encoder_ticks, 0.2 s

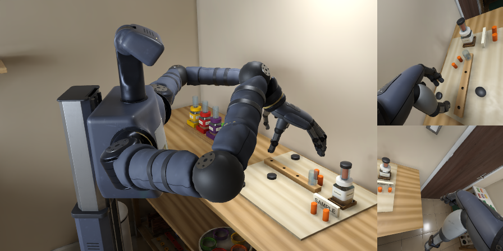R joints 110 45 -76 116 -100 97 -111, 486 -148 389, 0 0 -100, 100 0 0, 96, tips 15 -12 123, 21 106 124, 4 106 125, -13 107 122, -28 104 102. L joints 75 87 -74 106 85 -55 8, 505 430 199, 0 0 -100, -97 22 0, 45, tips 15 -17 124, 24 -77 125, 6 -76 126, -10 -40 66, -21 -39 59. Torso joints 671. Base. Camera 323 -1098 857, -10 92 -39, 99 9 -5
3299,2560,1185,3372,911,3152,788,96,15,-12,123,21,106,124,4,106,125,-13,107,122,-28,104,102,2907,3034,1204,3259,3012,1422,2140,45,15,-17,124,24,-77,125,6,-76,126,-10,-40,66,-21,-39,59,671,0,0,2048

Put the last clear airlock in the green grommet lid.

3298,2561,1185,3373,910,3151,788,96,15,-12,123,21,106,124,4,106,125,-13,107,122,-28,104,102,2956,2939,1153,3244,2941,1413,2231,45,15,-17,124,24,-77,125,6,-76,125,-10,-40,66,-21,-39,59,672,0,0,2048
